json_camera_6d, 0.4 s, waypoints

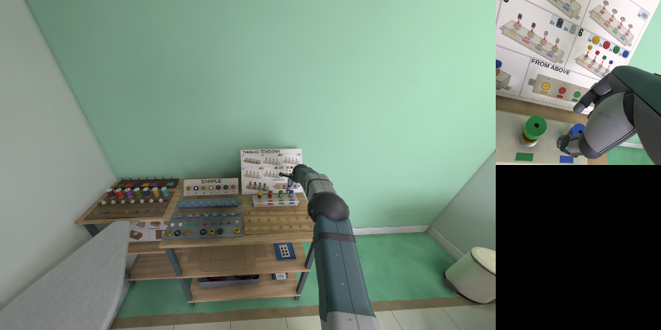R 246 137 1006, -18 80 57, 36 -49 79, 23, tips 15 21 124, 15 73 125, 6 44 74. Camera 764, 0 -85 -52
{"arm": {"position": [0.246, 0.137, 1.006], "rotation": [-0.914, -0.353, 0.199, 0.361, -0.488, 0.795], "gripper": 0.023, "thumb": [0.015, 0.021, 0.124], "index": [0.015, 0.073, 0.125], "middle": [0.006, 0.044, 0.074]}}

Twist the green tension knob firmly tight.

{"arm": {"position": [0.213, 0.141, 1.007], "rotation": [-0.992, -0.102, 0.078, 0.120, -0.519, 0.847], "gripper": 0.022, "thumb": [0.015, 0.021, 0.124], "index": [0.015, 0.073, 0.126], "middle": [0.006, 0.044, 0.074]}}
